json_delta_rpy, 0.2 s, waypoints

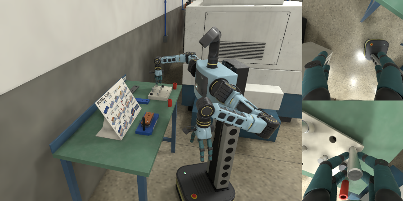R 264 -657 934, 0 0 -100, 7 -100 0, 14, tips 18 -14 131, 19 17 132, -19 6 128, -19 -6 128. L 299 480 1081, 0 0 -100, 0 -100 0, 112, tips 19 66 131, 19 -66 131, -19 -66 131, -19 66 131. Base. Camera 635 1180 1738, -14 -87 -47, -98 17 -3

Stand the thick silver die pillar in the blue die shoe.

{"right": {"position": {"x": 0.1, "y": 0.4, "z": 4.0}, "grip": 0.00, "thumb": {"thumb_x": 0.6, "thumb_y": 15.3, "thumb_z": -6.6}, "index": {"index_x": 0.0, "index_y": -23.0, "index_z": -10.7}, "middle": {"middle_x": 0.0, "middle_y": -12.4, "middle_z": -6.7}, "ring": {"ring_x": 0.0, "ring_y": 12.4, "ring_z": -6.7}}, "left": {"position": {"x": -0.1, "y": 0.1, "z": 0.0}, "rotation": {"roll": -0.1, "pitch": 0.0, "yaw": 0.0}}}
